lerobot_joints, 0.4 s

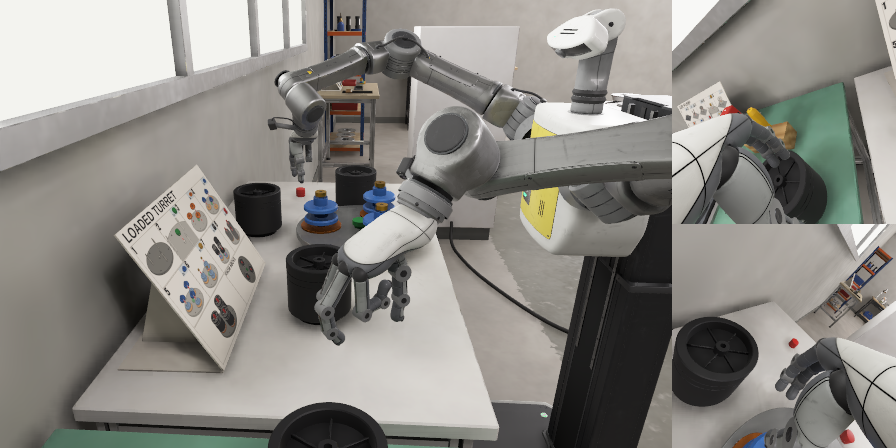R joints 112 44 -111 72 -88 92 -62, 695 -219 191, -1 -1 -100, 24 -97 0, 43, tips 14 21 134, 26 81 136, 7 80 135, -11 45 65. L joints 43 118 -46 129 73 -60 76, 502 550 235, 0 0 -100, -84 -54 0, 71, tips 12 -8 134, 26 -94 135, 7 -94 136, -11 -44 71. Torso joints 674. Base. Camera 503 1058 568, 6 -92 -38, -100 -7 0
{"right_j1.pos": 111.7, "right_j2.pos": 44.2, "right_j3.pos": -111.4, "right_j4.pos": 72.2, "right_j5.pos": -88.0, "right_j6.pos": 92.3, "right_j7.pos": -62.0, "right_grip.pos": 42, "right_thumb_x.pos": 13.7, "right_thumb_y.pos": 20.8, "right_thumb_z.pos": 134.2, "right_index_x.pos": 25.8, "right_index_y.pos": 81.1, "right_index_z.pos": 135.6, "right_middle_x.pos": 7.0, "right_middle_y.pos": 79.7, "right_middle_z.pos": 134.9, "right_ring_x.pos": -10.6, "right_ring_y.pos": 45.0, "right_ring_z.pos": 65.5, "left_j1.pos": 42.7, "left_j2.pos": 118.1, "left_j3.pos": -45.6, "left_j4.pos": 128.7, "left_j5.pos": 72.5, "left_j6.pos": -60.3, "left_j7.pos": 75.6, "left_grip.pos": 68, "left_thumb_x.pos": 11.5, "left_thumb_y.pos": -7.5, "left_thumb_z.pos": 133.9, "left_index_x.pos": 26.0, "left_index_y.pos": -94.3, "left_index_z.pos": 135.1, "left_middle_x.pos": 6.9, "left_middle_y.pos": -94.3, "left_middle_z.pos": 135.6, "left_ring_x.pos": -10.7, "left_ring_y.pos": -43.9, "left_ring_z.pos": 70.8, "t1.pos": 673.9, "forward.pos": 0.0, "left.pos": 0.0, "turn_left.pos": 0.0}

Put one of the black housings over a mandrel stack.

{"right_j1.pos": 106.5, "right_j2.pos": 40.7, "right_j3.pos": -109.0, "right_j4.pos": 52.5, "right_j5.pos": -92.9, "right_j6.pos": 80.6, "right_j7.pos": -89.1, "right_grip.pos": 73, "right_thumb_x.pos": 10.7, "right_thumb_y.pos": 3.9, "right_thumb_z.pos": 134.3, "right_index_x.pos": 25.6, "right_index_y.pos": 99.3, "right_index_z.pos": 135.6, "right_middle_x.pos": 7.0, "right_middle_y.pos": 97.8, "right_middle_z.pos": 135.7, "right_ring_x.pos": -10.6, "right_ring_y.pos": 44.0, "right_ring_z.pos": 70.5, "left_j1.pos": 42.7, "left_j2.pos": 118.2, "left_j3.pos": -45.7, "left_j4.pos": 128.7, "left_j5.pos": 72.6, "left_j6.pos": -60.2, "left_j7.pos": 75.6, "left_grip.pos": 68, "left_thumb_x.pos": 11.4, "left_thumb_y.pos": -7.6, "left_thumb_z.pos": 133.8, "left_index_x.pos": 26.0, "left_index_y.pos": -94.5, "left_index_z.pos": 135.1, "left_middle_x.pos": 6.9, "left_middle_y.pos": -94.4, "left_middle_z.pos": 135.5, "left_ring_x.pos": -10.7, "left_ring_y.pos": -44.0, "left_ring_z.pos": 70.2, "t1.pos": 674.0, "forward.pos": 0.0, "left.pos": 0.0, "turn_left.pos": 0.0}
